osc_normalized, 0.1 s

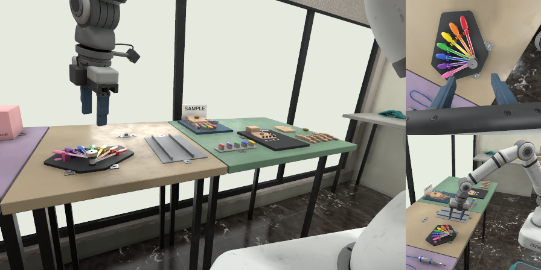R 525 381 950, 22 13 -97, -76 -60 -25, 58. Camera -17 266 1060, 92 -27 -28, -26 -96 7

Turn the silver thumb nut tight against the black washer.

[-0.032, -0.028, 0.050, 0.029, -0.036, 0.071, -0.05]
